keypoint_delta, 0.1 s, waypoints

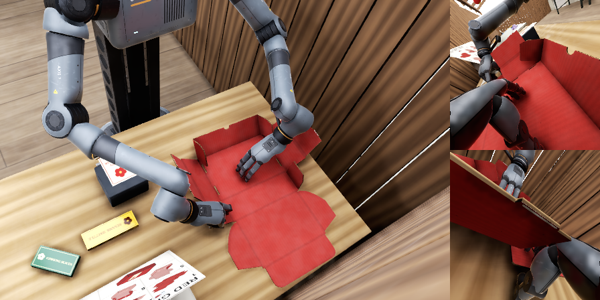R 112 1048 401, 16 99 2, 98 -16 15, 28, tips 17 16 108, 27 78 109, 6 44 75, -13 40 67. L 250 1039 603, -2 100 -3, 80 3 60, 96, tips 17 13 121, 29 -106 123, 6 -107 125, -18 -107 121. Base. Camera 1055, 12 84 52, 99 -14 0

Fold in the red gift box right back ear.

R513496504494500501503499503t500500500i500500500m500500499r500500499 L501520500493499502506503511t499495501i500500500m500506503r500500500 B500500500
